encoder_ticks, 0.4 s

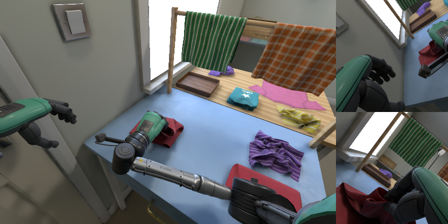R joints 37 18 -56 104 -49 -105 78, 543 -146 880, 50 -47 -73, 53 -50 69, 0, tips 16 36 123, 21 49 125, 4 46 125, -12 47 122, -27 49 109. L joints 52 67 -39 135 58 -53 27, 474 117 995, 29 -20 -94, -75 56 -35, 50, tips 15 -14 125, 21 -80 126, 4 -79 125, -13 -80 122, -28 -82 109. Torso joints 221. Base. Head -20 32. Camera 151 -31 1281, 71 -29 -64, -34 -94 5
2473,2249,1407,3228,1486,849,2939,0,16,36,123,21,49,125,4,46,125,-12,47,122,-27,49,109,2638,2807,1599,3581,2703,1440,2357,50,15,-14,125,21,-80,126,4,-79,125,-13,-80,122,-28,-82,109,221,0,0,2048,1819,2407

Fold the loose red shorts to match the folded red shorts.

2425,2221,1403,3199,1408,868,2962,1,20,73,103,18,25,113,5,35,119,-12,48,122,-27,49,109,2637,2807,1599,3581,2702,1441,2357,50,15,-14,125,21,-80,126,4,-79,125,-13,-80,121,-27,-82,109,221,0,0,2048,1820,2408
